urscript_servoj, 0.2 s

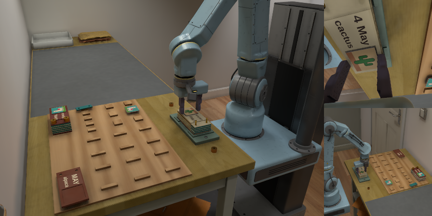R joints -28 2 -20 138 -11 47 84, 347 38 836, 1 0 -100, 100 0 1, 49. Torso joints 334. Camera 714 749 1247, -34 -83 -45, -92 38 -1
servoj([-0.4809, 0.0295, -0.3575, 2.4077, -0.1941, 0.8155, 1.4675])
rq_move(81)
set_torso([0.334])

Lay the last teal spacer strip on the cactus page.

servoj([-0.4814, 0.0124, -0.3561, 2.3899, -0.2151, 0.8555, 1.4655])
